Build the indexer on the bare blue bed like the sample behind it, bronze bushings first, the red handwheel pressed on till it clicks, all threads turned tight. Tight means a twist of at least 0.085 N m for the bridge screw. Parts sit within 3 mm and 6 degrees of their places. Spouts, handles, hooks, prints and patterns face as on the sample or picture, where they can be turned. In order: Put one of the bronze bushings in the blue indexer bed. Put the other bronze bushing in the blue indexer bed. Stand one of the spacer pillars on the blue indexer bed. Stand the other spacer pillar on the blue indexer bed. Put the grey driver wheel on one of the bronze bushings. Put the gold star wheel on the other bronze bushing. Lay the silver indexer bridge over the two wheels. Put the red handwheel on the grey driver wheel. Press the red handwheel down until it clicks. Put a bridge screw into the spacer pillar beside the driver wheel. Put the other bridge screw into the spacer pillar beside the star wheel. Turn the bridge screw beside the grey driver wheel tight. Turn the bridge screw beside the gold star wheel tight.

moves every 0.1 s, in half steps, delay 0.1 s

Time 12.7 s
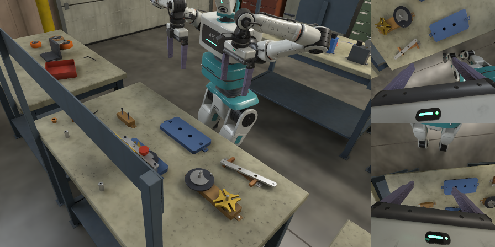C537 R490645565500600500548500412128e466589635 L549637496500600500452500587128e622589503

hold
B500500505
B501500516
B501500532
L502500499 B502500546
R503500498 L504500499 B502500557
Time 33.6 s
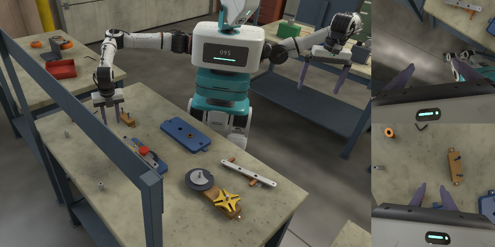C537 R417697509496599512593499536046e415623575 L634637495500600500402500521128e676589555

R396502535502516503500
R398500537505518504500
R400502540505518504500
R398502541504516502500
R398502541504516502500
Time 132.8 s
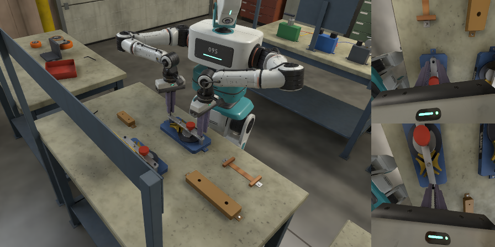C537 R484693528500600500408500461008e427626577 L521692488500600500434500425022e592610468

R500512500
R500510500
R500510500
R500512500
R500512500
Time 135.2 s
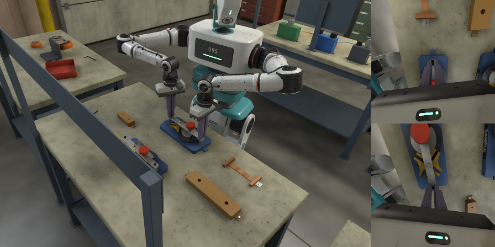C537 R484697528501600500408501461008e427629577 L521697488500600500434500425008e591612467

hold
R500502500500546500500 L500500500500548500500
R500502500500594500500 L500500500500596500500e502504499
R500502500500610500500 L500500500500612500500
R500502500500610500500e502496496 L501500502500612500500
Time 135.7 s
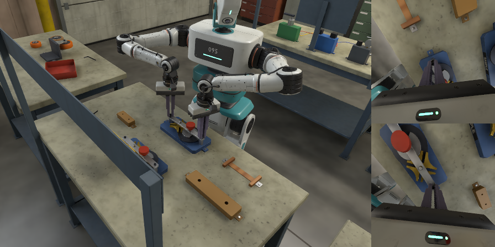C537 R484697527501600500400501505008e427629577 L521697488500600500407500463008e591613467

R500502500501610502500 L501500502500612500500
R500502500500610500500 L501500502500612500500e502506499
R502502499500610500500 L501500502502614499500
R502502499500612500500 L501500502502614499500e502504499
R502502499500612500500 L501500502500612500500
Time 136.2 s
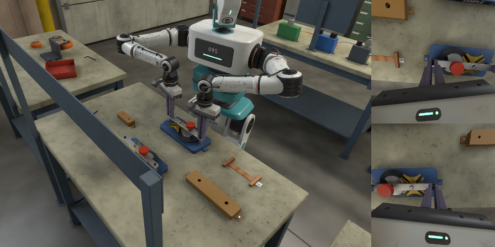C537 R484698528500600500445500584008e427629577 L521697488500600500417500556008e592615467

R502502499500610500500 L501500502500612500500
R502502499500610500500e502498499 L501500502502614499500e502504499
R502502499500612500500 L503500500500614500500
R502502499500612500500 L503500500500612500500
R502502499500610500500 L503500500499612498500e497504500
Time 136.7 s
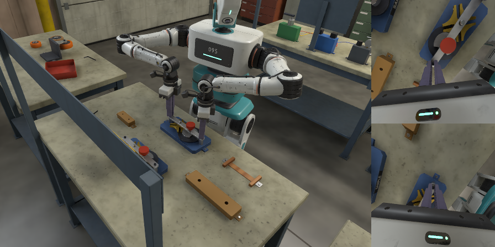C537 R484698528500600500555500584008e427629577 L521697488499600500521500598008e592617466

R502502499500610500500 L503500500499612498500
R500502497500612500500 L503500500499614498500
R500502497500612500500e500498500 L502500499500614500500e498500501
R500502497500610500500 L502500499500612500500
R500502497500610500500 L502500499499612498500
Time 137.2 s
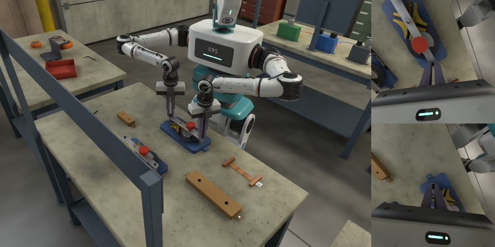C537 R484698528500600500600500494008e427630577 L521697488499600500596500528008e592618466

R500500497500612500500 L502502499499614498500
R500500497500612500500e500498500 L502502499500614500500e500502500
R500500497500610500500 L502502499500612500500
R500500497498610501500 L502502499500612500500
R500500497498610501500 L502502499500612500500e500502500
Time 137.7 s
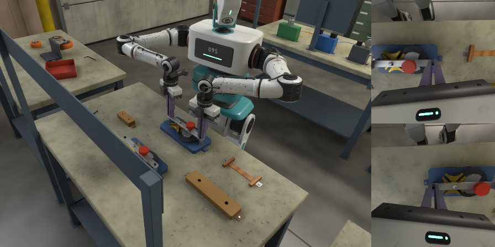C537 R484698528500600500544500410008e427630576 L521697488500600500570500428008e592620466

R499500498500610500500 L500502500500612500500
R499500498500602500510 L500502500500606500510
R499500498500564500508 L500502500500566500508
L500502500500522500500
hold
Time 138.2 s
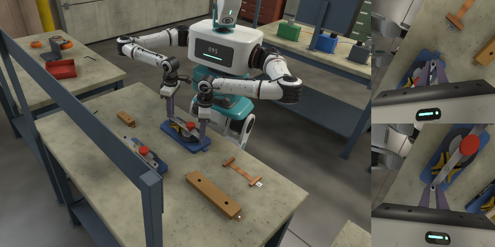C537 R484698527500600500466500406018e427631577 L521698488500600500494500400018e592621466

R501500502500492500500e498490501 L500498500500492500500
R501500502500452500500 L500498500500452500500
R500500500500408500500 L500500500500408500500e498492501
R500500500500388500500 L500500500500388500500
R500500500500386500500 L498500501500386500500
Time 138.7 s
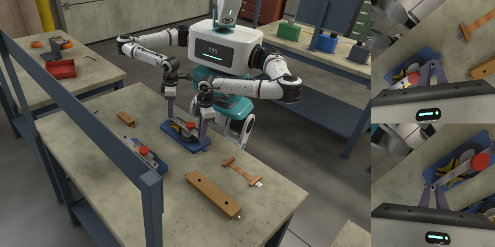C537 R484698528500600500512500401016e427630577 L521697488500600500540500408016e592620466

R500500500500386500500 L500500500500386500500e498492501
R500500500500386500500 L500500500500386500500
R500498500500386500500e500494500 L500500500500386500500
R500500500500386500500 L500500500500386500500
R500500500500386500500 L500500500500384500500
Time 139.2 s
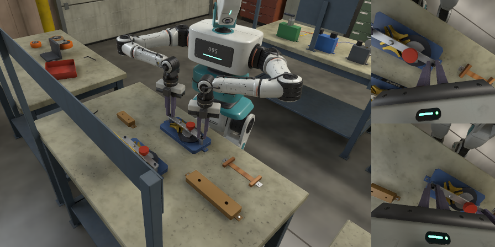C537 R484697527500600500594500465016e427630577 L521697488500600500600500493016e592619466

R500500500500386500500 L500500500500384500500e498492501
R500498500500386500500 L500498500500386500500
R500500500500384500500e498494501 L500498500500386500500
R500500500500384500500 L500500500500386500500
R500500500498386501500 L500500500500386500500e498492501
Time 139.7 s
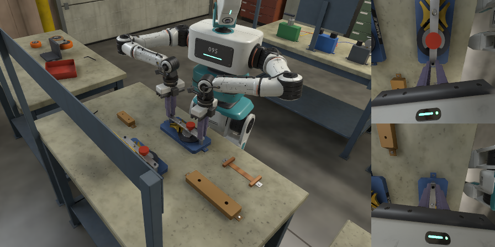C537 R484697528500600500574500568016e427630577 L521697488499600500551500586016e592618466

R500500500498386501500 L500500500502386499500
R500500500500386500500 L500500500502386499500
R499498498500386500500e502494499 L500500500500386500500e497488502
R500498500500386500500 L500500500500386500500
R498498501500386500500 L500500500500386500500
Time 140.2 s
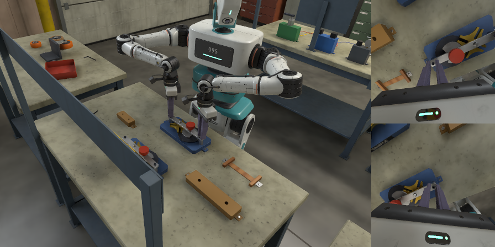C537 R484697527500600500474500597016e427629577 L521697488500600500448500585016e592616467

R500500500500386500500 L500500500500386500500
R500500500500386500500e500496500 L500500500500386500500e497488502
R500500500500386500500 L500500500500386500500
R500500500500386500500 L500498500500384500500
R500500500500386500500 L500500500500384500500
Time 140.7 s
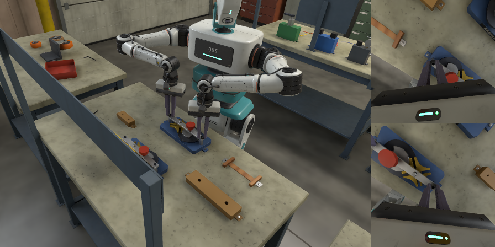C537 R484697528500600500402500522016e427629576 L521697488500600500400500492016e591614467

R500500500500386500500e498494501 L500500500500386500500e501490502
R500500500499392498484 L500500500500394500484
R500498500499434498500 L500498500500434500500
R500500500500478500500
hold
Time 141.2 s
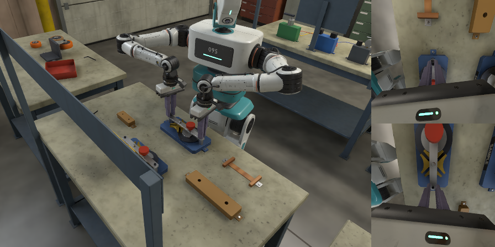C537 R484697527500600500419500442015e427628577 L521697488500600500439500420009e591612467

hold
L500500500500500500500
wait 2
R500500500500548500500 L501500502500548500500
R500500500500596500500 L501500502500598500500e502504499
R500500500500612500500 L501500502500614500500
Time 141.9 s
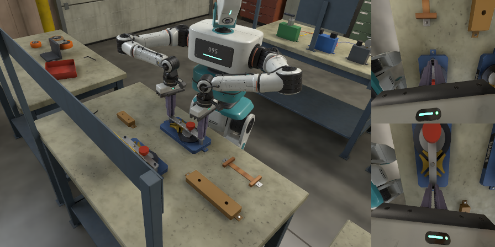C537 R484697528500600500416500446008e427629577 L521697488500600500435500424009e591613467

R500500500500614500500e499496498 L501500502500614500500
R500500500500616500500 L501500502500614500500
R500500500500614500500 L501500502500614500500e500502500
R502500499500614500500 L501500502500614500500
R502500499500614500500 L501500502500614500500
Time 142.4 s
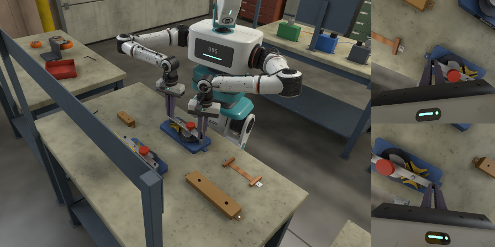C537 R484697528500600500418500557008e427629577 L521697488500600500405500531009e591615467

R502500499500614500500e502498499 L501500502502614499500e502504499
R502500499500614500500 L501500502502614499500
R502500499500614500500 L501500502500614500500
R502500499500614500500 L503500500500614500500
R502500499500614500500e502498499 L503500500502614499500e502506499
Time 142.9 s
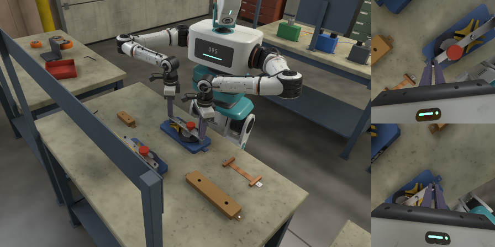C537 R484697528500600500513500599008e427629577 L521697488500600500484500599009e592617466

R502500499500614500500 L503500500500614500500
R502500499500614500500 L503500500500614500500e500502500
R500500497500614500500 L503500500499614498500
R500500497500616500500 L503500500499614498500
R500500497498616501500e502498499 L502500499500616500500e498500501
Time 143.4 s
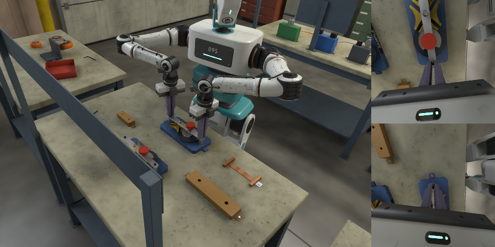C537 R484697528500600500594500534008e427629577 L521697488500600500580501559009e592618466

R500500497498614501500 L502500499500614500500
R500500497500614500500 L502500499499614498500
R500502497500614500500e498500501 L502500499500614500500
R500502497498614501500 L502500499500614500500
R500502497498614501500 L502500499499614498500
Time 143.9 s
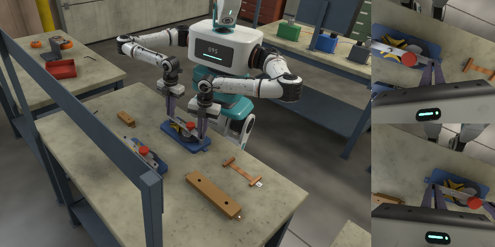C537 R484697528500600500573500432008e427630577 L521697488499600500590501456009e592620466

R500502497500614500500e497500500 L500500500499614498500e497502500
R499502498500614500500 L500500500500614500500
R499502498498606501510 L500500500500606500510e500500500
R499502498498566501508 L500500500499566498507
R499502498500524500500 L500500500499524498500
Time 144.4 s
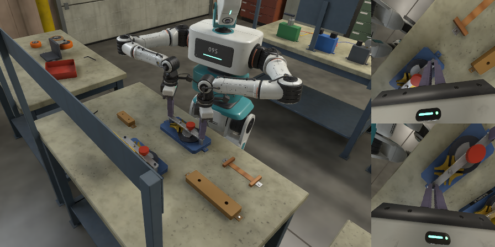C537 R484697528500600500485500401008e427630576 L521697488500600500514500401009e592621466

L500500500500504500500
R500502500500492500500 L500500500500492500500
R501500502500450500500 L500500500500450500500
R501498502500406500500 L500500500500408500500e498494501
R500500500500388500500 L500500500500388500500
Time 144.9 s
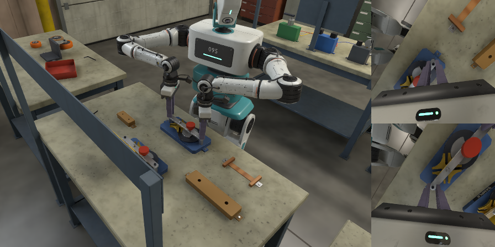C537 R484697528500600500481500402017e427630576 L521697488500600500510500400016e592621466

R500500500500386500500e500494500 L500500500500386500500
R500500500500386500500 L500500500500386500500
R500500500500386500500 L500500500500386500500e498492501
R500500500500386500500 L500500500500386500500
R500500500500386500500 L500500500498386501500
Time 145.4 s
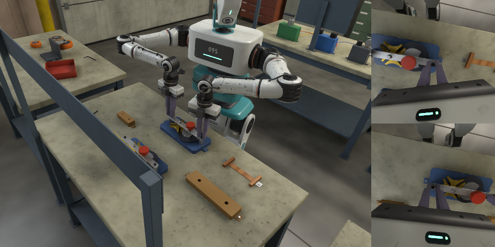C537 R484697528500600500578500437016e427630576 L521697488500600500592500462016e592619466

R500500500500386500500e500496500 L500500500500386500500
R500500500500386500500 L500500500500384500500e498492501
R499500498500386500500 L499500498500384500500
R500500500500386500500 L500500500500386500500
R500500500500386500500 L500500500500386500500e498492501
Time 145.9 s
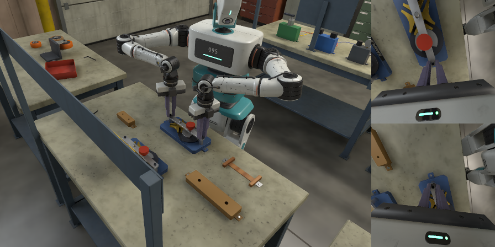C537 R484697527500600500592500540016e427629577 L521697488500600500576500565016e592618466

R500500500500386500500 L500500500500386500500
R500500500500386500500e500492497 L500500500500386500500
R500500500498384501500 L500500500500386500500
R500498500498386501500 L500500500500386500500e498490501
R500500500500386500500 L500500500500386500500
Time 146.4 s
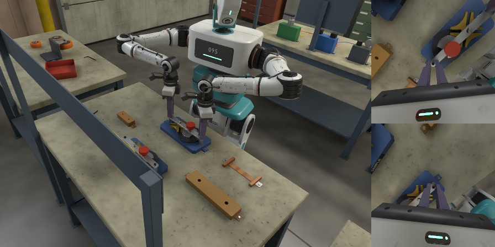C537 R484697527500600500506500600016e427629577 L521697488500600499478501597016e592617466

R500500500500386500500 L500500500500386500500
R500500500500386500500 L500500500501386502500e501492502
R500500500500386500500 L500498500501386502500
R500500500500386500500e499494498 L500498500500386500500
R500500500500386500500 L500500500500386500500
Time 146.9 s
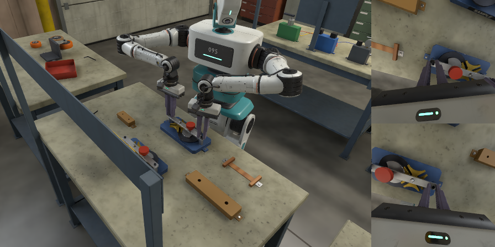C537 R484697528500600500414500552016e427629576 L521697488500600500403500525016e592615467

R500500500500386500500 L500500500500386500500e498490501
R500500500500384500500 L500500500500384500500
R500500500500392500484 L500500500500392500484
R500500500500434500500 L500502500501434502500
L500500500
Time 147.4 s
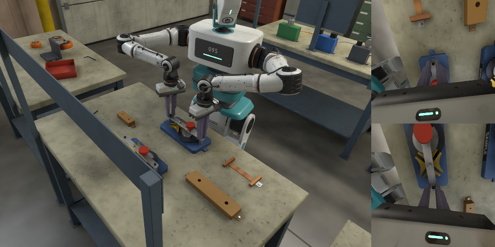C537 R484697528500600500414500449016e427629576 L521697488500600500432500427016e591613467

L501500502500498500500
R500500500500500500500
hold
hold
hold
R500500500500548500500 L501500502500548500500e497494502
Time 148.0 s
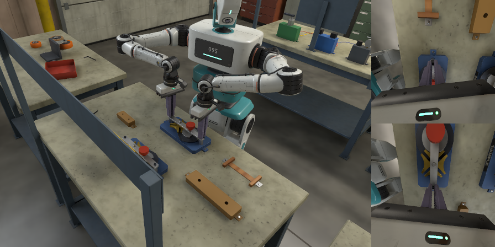C537 R484697527500600500419500441007e428629576 L521697488500600500439500421008e591613467

R500500500500598500500e497498502 L501500502500598500500
R500500500500614500500 L501500502500614500500
R500500500500614500500 L501500502500614500500
R500500500500614500500e498498501 L501500502500614500500
R501500502500614500500 L501500502500614500500
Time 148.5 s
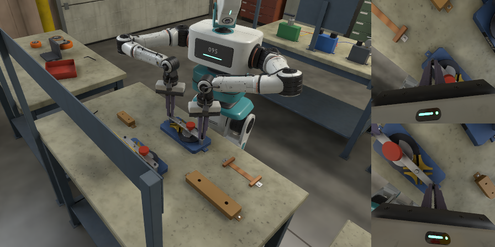C537 R484697527500600500402500517007e427629576 L521697488500600500401500488008e591614467

R501500502500614500500 L501500502500614500500e500502500
R503500500500614500500 L501500502500614500500
R503500500500614500500 L501500502500614500500
R503502500500614500500e500496497 L503500500500614500500
R502502499500614500500 L503500500500616500500e500502500
